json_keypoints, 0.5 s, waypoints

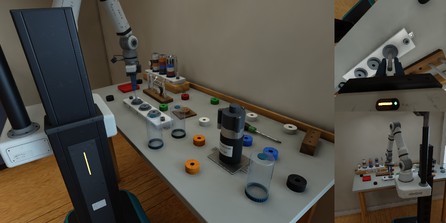R 193 -323 116, 0 1 -100, 89 -46 -1, 22. Base. Camera -808 3 465, 80 -41 -44, -48 -88 -6
{"arm": {"points": [193.6, -323.6, 235.6, 174.5, -313.4, 115.7, 211.7, -332.6, 115.5]}, "base": [0.0, 0.0, 0.000]}

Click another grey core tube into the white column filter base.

{"arm": {"points": [194.8, -326.1, 278.5, 172.3, -313.6, 158.6, 216.5, -336.6, 158.3]}}
